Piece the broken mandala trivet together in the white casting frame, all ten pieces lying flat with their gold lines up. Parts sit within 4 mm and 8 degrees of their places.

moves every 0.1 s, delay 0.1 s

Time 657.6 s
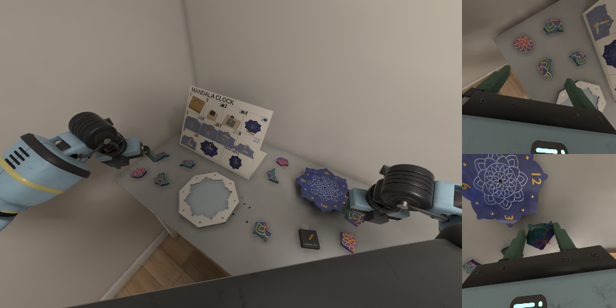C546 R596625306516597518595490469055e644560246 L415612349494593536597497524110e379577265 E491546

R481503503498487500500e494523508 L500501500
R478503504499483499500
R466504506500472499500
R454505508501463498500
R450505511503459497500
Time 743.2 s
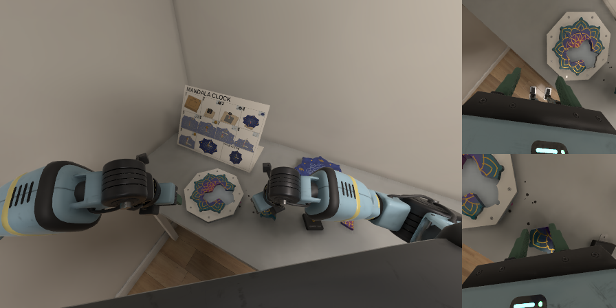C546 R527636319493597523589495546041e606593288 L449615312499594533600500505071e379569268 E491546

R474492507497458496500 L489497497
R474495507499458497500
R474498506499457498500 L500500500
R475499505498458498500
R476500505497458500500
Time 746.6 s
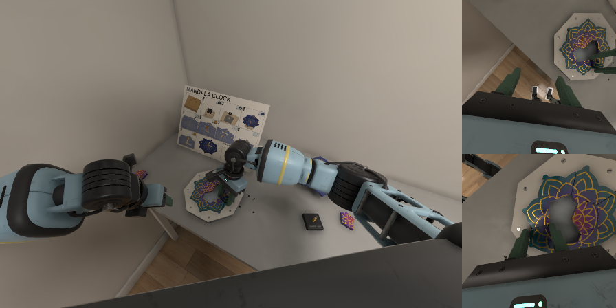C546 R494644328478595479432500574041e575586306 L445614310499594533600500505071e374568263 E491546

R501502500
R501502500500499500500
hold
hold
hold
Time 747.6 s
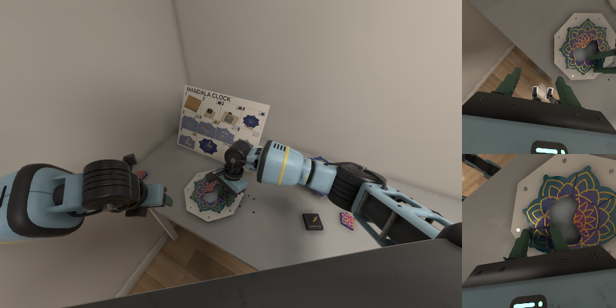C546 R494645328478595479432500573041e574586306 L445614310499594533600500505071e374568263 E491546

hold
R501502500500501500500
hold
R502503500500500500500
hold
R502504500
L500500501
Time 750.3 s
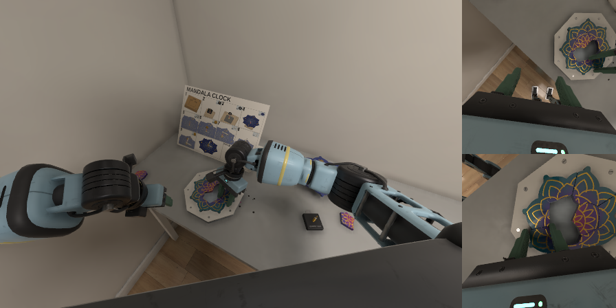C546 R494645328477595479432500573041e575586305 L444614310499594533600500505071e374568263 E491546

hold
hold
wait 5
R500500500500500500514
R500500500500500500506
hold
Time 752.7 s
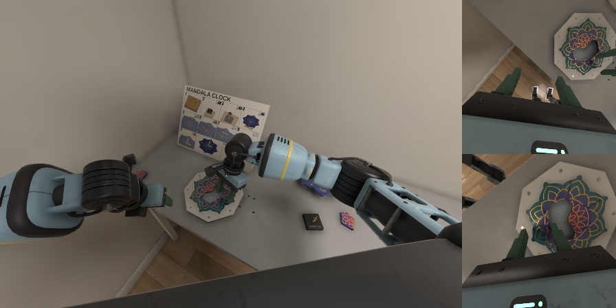C546 R494638328477595479432500573047e576583307 L444614310499594533600500505071e374568263 E491546

R491506511500495500500
R487508515500492500492
R487509516500490500500
R489508514500491500492
R492507510500494500500
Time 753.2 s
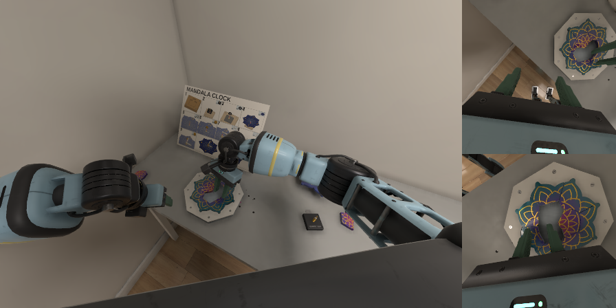C546 R489641334479595476424500565031e566582308 L444614310498594533600500505071e374568263 E491546

R495507506500498500494
R498508502
R500509500501500500500
R500508500
R500505500
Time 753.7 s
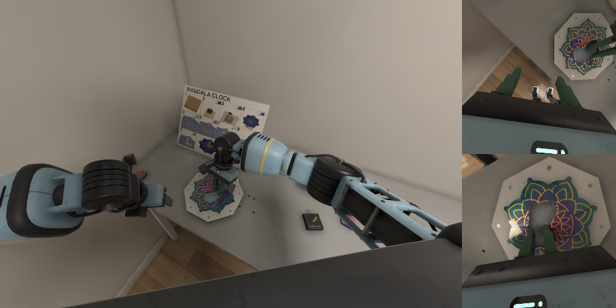C546 R487645337481595475421500561017e561583308 L444614310499594533600500505071e374568263 E491546

R500502500500500500511
hold
hold
hold
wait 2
R500500500500500500492
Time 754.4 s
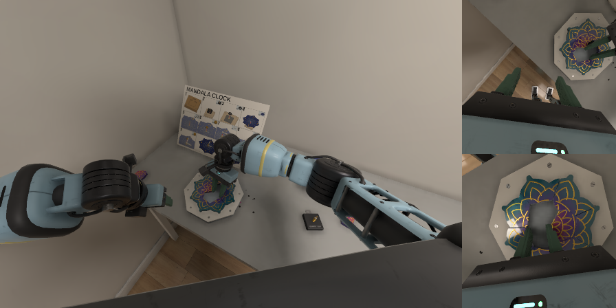C546 R487646337480595475421500561028e560583308 L444614310499594533600500505071e374568263 E491546

hold
R500500500500500500491
hold
R500499500
R500495500
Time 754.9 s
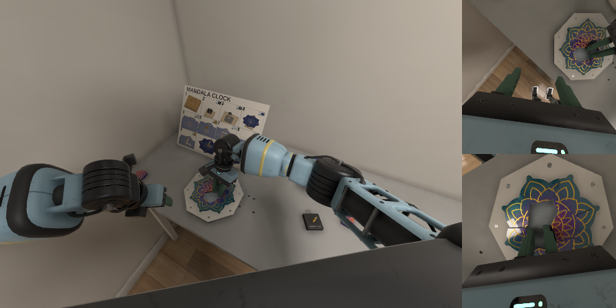C546 R487646337481595475421500561018e560583308 L444614310499594533600500505071e374568263 E491546

R500490500
R500482500
R500477500
R500483500
R501494500
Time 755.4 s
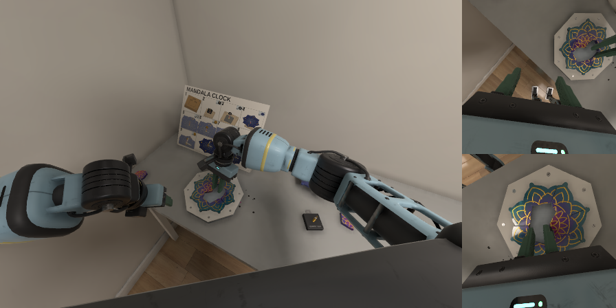C546 R487638337480595475421499561018e562580309 L444614310499594533600500505071e374568263 E491546

hold
hold
hold
R502490499500502499500 L493502508
R507479498501506498500 L485505518500500500511
R520475496505517496500 L476508528500499500500
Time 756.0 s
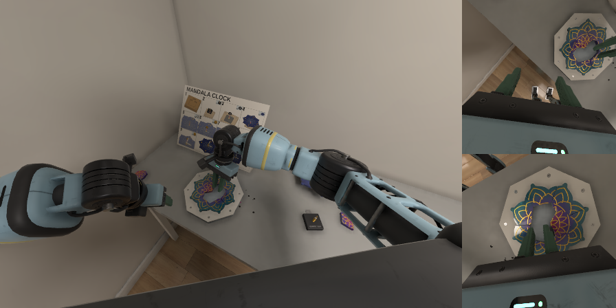C546 R487636336481595475421500562018e563579310 L443614312499594533600500505071e374567263 E491546

R531479493508528494500 L470510536501498500500
R535483492512534495500 L466511540501498500500
R534487493514537497500 L464512542501497501500
R532491493514538500500 L463512543502497501500
R532493494512538502500 L463512544502497501500e504498507
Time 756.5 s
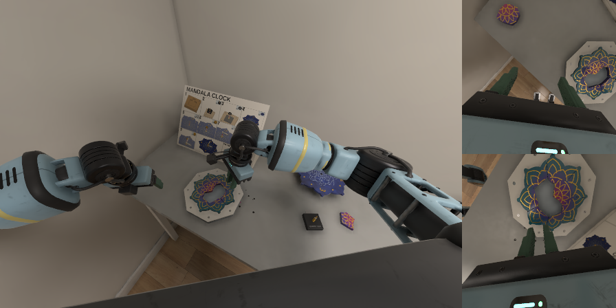C546 R500626334482598498454494588018e584576308 L429618328498594533600500508082e372567260 E491546

R532493494508539503500 L463512544502497501500
R533492494503539505500 L464512543502497501500
R534493494499539507500 L465513542502497500500
R535493494495539507500 L466515541502497500500
R535493494494539507500 L471519535502498500500
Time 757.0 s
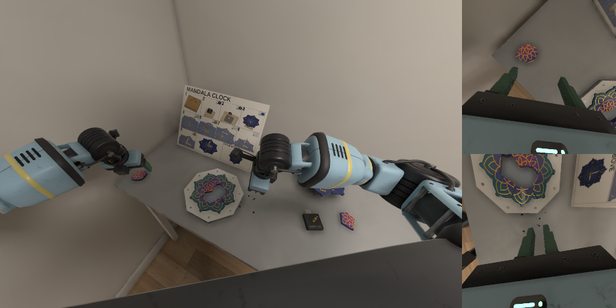C546 R518621330486596524523480595018e602578300 L410625351495594535599501514082e376568266 E491546

R537492493494539508500 L478522527502499500500
R540492492496539508500 L487522516
R543491491499537508500 L496518507
R542491490502533507500 L500511502
R539492490503527506500
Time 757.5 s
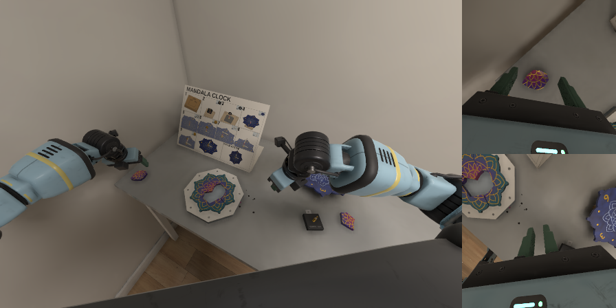C546 R540617325490596525586495551018e618577288 L398636366494593537599500516082e383572271 E491546

R530494492503517504500
R522496495501508502500
R511497498
R504499499500500500500
R500500500
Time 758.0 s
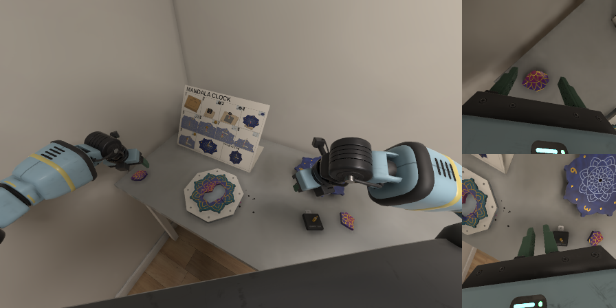C546 R554613322492595531597500525018e630571277 L398637366494593537599500516082e384573271 E491546

hold
L501502500500499500492
L501510499
L502519498
L501521498
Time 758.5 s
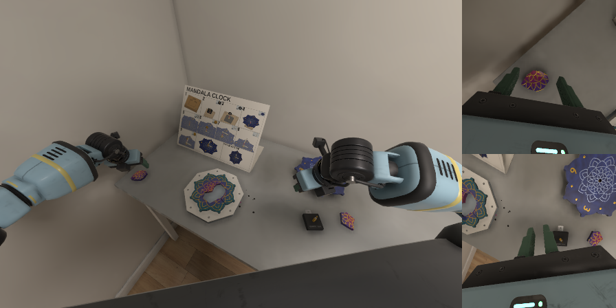C546 R555613322492595532597500525018e630571277 L398639366494593537599500517074e384573272 E491546

L501517500
L500510500500499500500
L500504500
hold
hold
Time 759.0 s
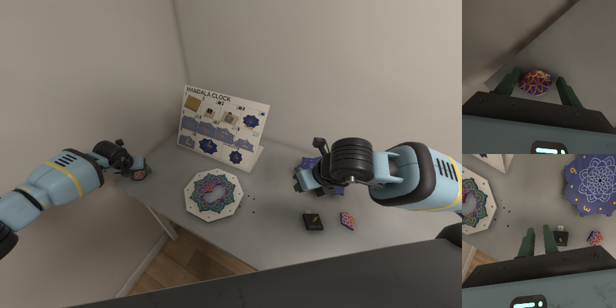C546 R555613322492595532597500525018e630571277 L398646365493593537598500518074e386577272 E491546

L500500500500500500492
hold
hold
L500500500500500500492
hold
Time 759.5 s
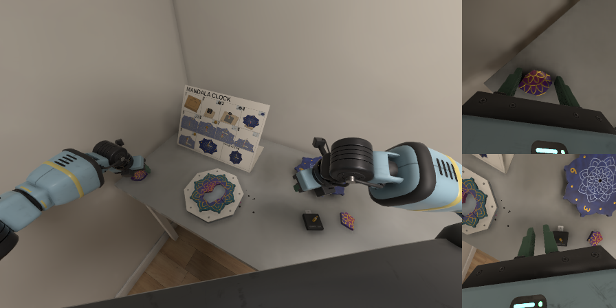C546 R555613322492595532597500525018e630571277 L398646365493593537598500518066e386577272 E491546

L500500500500500500492
hold
hold
hold
L500500500500500500492
hold
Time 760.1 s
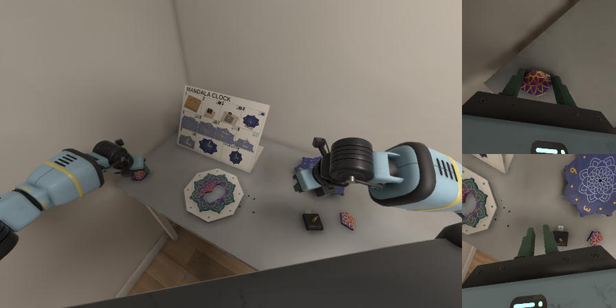C546 R555613322492595532597500525018e630571277 L398646365493593537598500518057e386577272 E491546

hold
L500489500
L503476499500498500500
L513464497499494499500
L526463493498490498500
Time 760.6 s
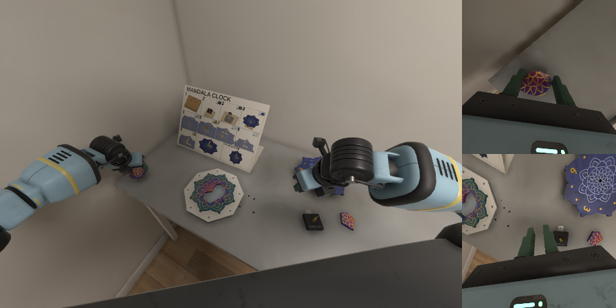C546 R555613322492595532597500525018e630571276 L399641365493593537598500519056e385575271 E491546

L540470491499486497500
L551482488500483495500e508496509
L558493485501482491500
L558498485502481487500
L559501484502480484500
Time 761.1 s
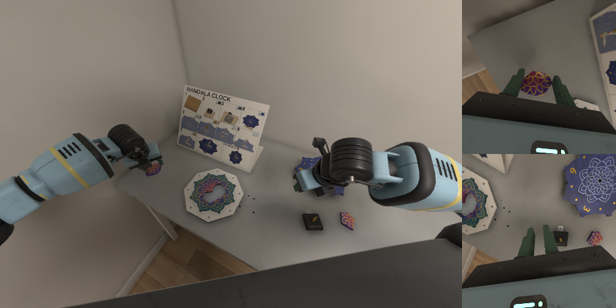C546 R555614322492595532597500525018e630571277 L424628359493593535588489547056e386572274 E491546

L558500485501479485500
L558500484498479492500
L557500485495478499500
L555500486492478506500
L553500486491479512500
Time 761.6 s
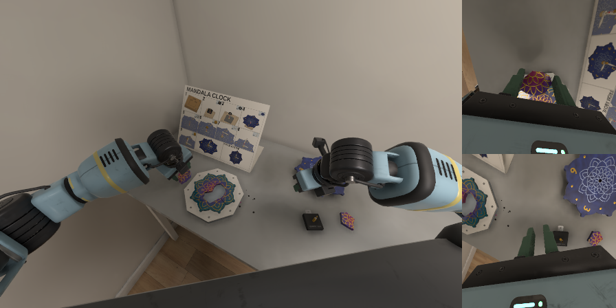C546 R555613322492595532597500525018e630571277 L455629350493595530561480577056e399579280 E491546

L553502486492480514500
L552505486494482513500e572495519
L545510488497486510500e559492512
L536516490499490506500e546495505
L520520494500494502500
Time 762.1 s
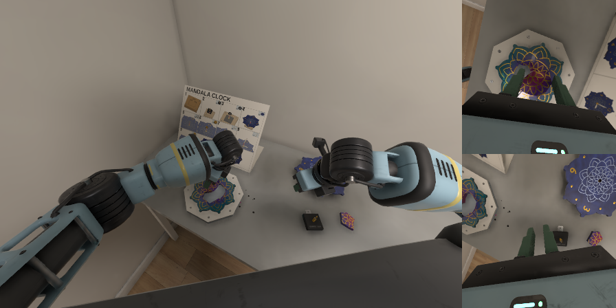C546 R555613322492595532597500525018e630571277 L479631344467593514536499593056e434577292 E491546

L508519498
L501512500500500500500
L500504500
L501500500
hold
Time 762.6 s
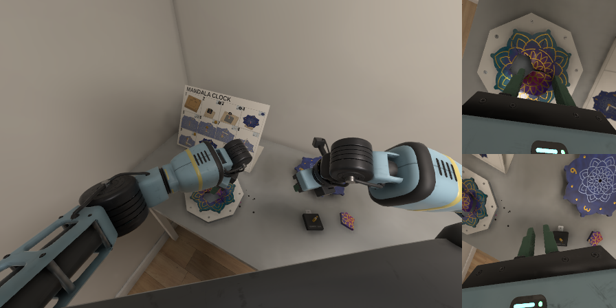C546 R555613322492595532597500525018e630571277 L485638342464593512531500595056e442579291 E491546

hold
hold
L499503500500501500500
L498506500500503500500
L498507500
L499505500
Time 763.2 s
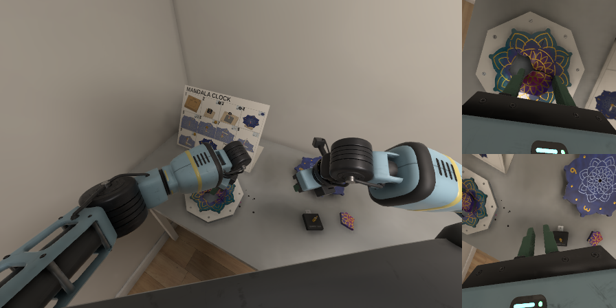C546 R555613322492595532597500525018e630571277 L484640343465593513534500594056e442579291 E491546

hold
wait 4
L500501500
L500504500
L500505500
hold
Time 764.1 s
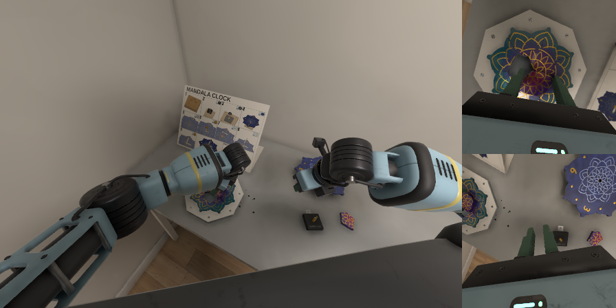C546 R555613322492595532597500525018e630571277 L484642343465593513534500594056e442580291 E491546

L501502500
L501502500
L500502500
L500502501
hold
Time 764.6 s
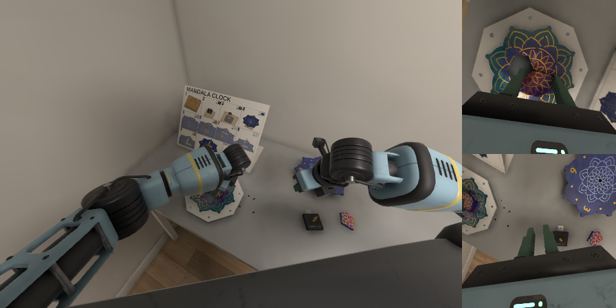C546 R555614322492595532597500525018e630571277 L484642343465593513534500594056e442580290 E491546

hold
L500501500
hold
hold
hold
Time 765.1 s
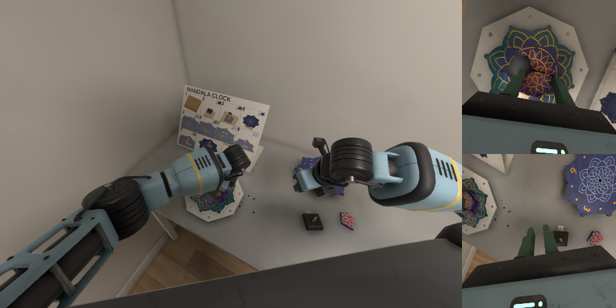C546 R555613322492595532597500525018e630571277 L484643343465593513534500594055e442581290 E491546

hold
hold
L500500500500500500515
L500500500500500500506
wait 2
L500498500
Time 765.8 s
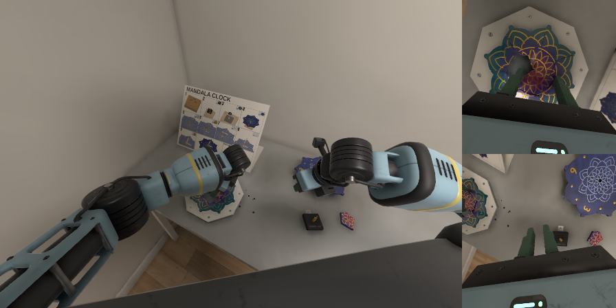C546 R555613322492595532597500525018e630571277 L484643343465593513534500594061e442581290 E491546

L500492500
L500486501
L500482501
L500484500
L500491500
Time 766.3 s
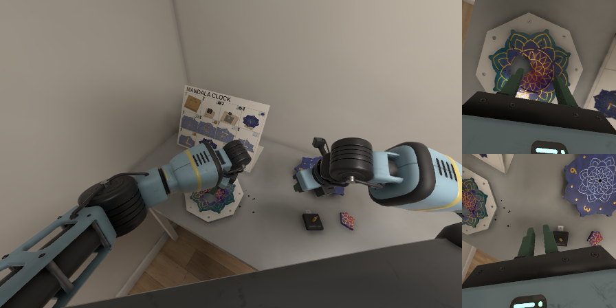C546 R555613322492595532597500525018e630571277 L484638343465593513534500594061e441579291 E491546

hold
hold
hold
hold
L497503493500505500492
L493507487500511500500
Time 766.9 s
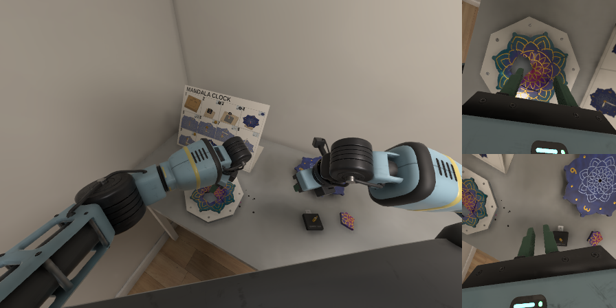C546 R555613322492595532597500525018e630571277 L484636343465593513535500594061e441578292 E491546

L491510483500516500492
L492510482500518499492
L493509484500515500500
L494507488500511500492
L497507493
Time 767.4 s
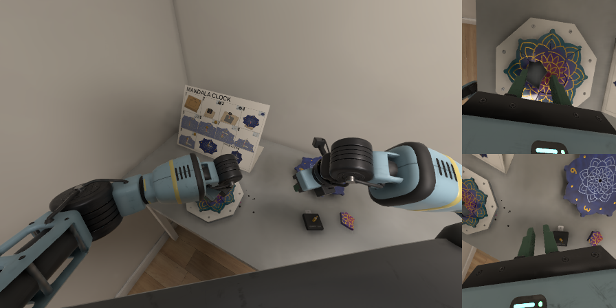C546 R555613322492595532597500525018e630571277 L480640334470593523559499581039e428581290 E491546

L499507497499501500492
L500509500
L500510500500500500492
hold
hold
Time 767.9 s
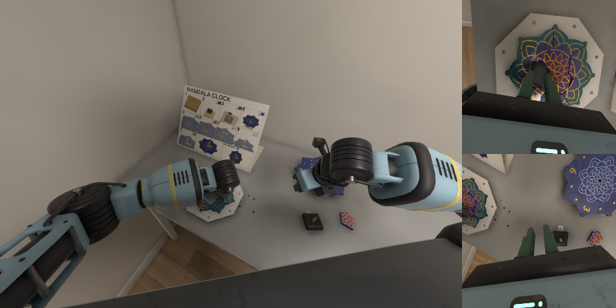C546 R555613322492594532597500525018e630571277 L479643334471593524561499579021e426583289 E491546

hold
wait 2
L499506499499500500492
hold
hold
L499506500500500500500
